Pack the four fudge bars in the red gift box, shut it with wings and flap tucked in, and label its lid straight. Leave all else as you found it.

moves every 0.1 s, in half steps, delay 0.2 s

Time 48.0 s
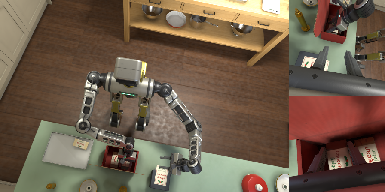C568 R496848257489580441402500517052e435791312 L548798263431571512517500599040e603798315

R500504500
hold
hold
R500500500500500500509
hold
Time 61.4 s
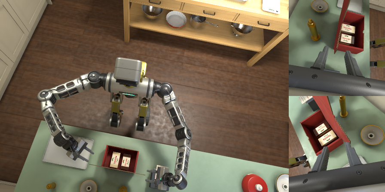C568 R445805269560573466449502414040e379780350 L529805245431571512517500599040e584794302

R497506462498466499500
R504508464498474499500
R503508477498484499500 L500500500
R502504489498492500500
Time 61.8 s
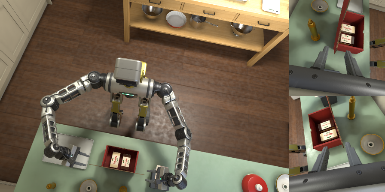C568 R442804263568571482474500403040e385781341 L529805244431571512517500599040e584794302

hold
hold
hold
R508510498 L490510500
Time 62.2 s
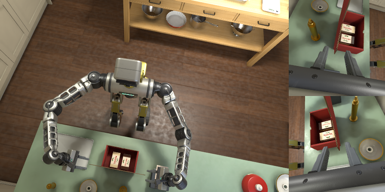C568 R442805260569571487482500402040e389781336 L529805244431571512517500599040e584794302

R519522495 L480520503
R531532493 L468532505500502500500
R537538493 L462536505
R532534495 L466534504
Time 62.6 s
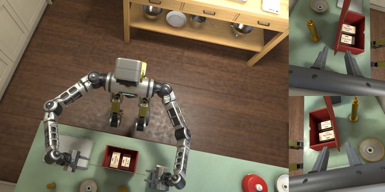C568 R445808259569571487482499402040e390783335 L526808245431571512517500598040e583796302

R523524494501498498500 L476524504500500502500
R514512497 L488514503
R504504499500500500500
hold
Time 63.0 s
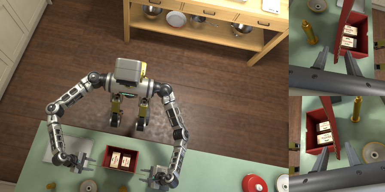C568 R451814258570571488483500402040e392785333 L520814246431571513518500598040e582800303

R498500500500500500460 L500498500500500500460
hold
L500500500
hold
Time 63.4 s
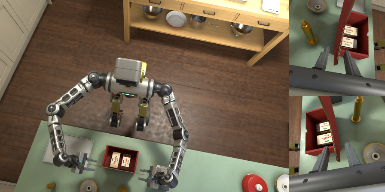C568 R452815258570571488483500401008e392786333 L520815246430571513518500598005e582800303

hold
hold
R500500502500506500507 L500500502500494500507
R503500503500514500500 L499500504500486500500
R504500507498524500500 L500500508500476500500
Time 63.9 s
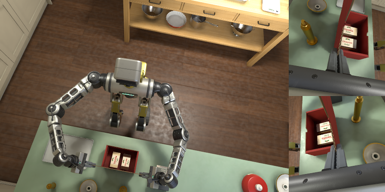C568 R452815258570571487481500402002e391786333 L520815246430571512516500599002e583800303

R505500511500532500500 L498500511500470500500
R507500513500536500500 L499500515500466500500
R507500513500536500500 L497500515500462500500
R507500513500538500500 L497500513500462500500
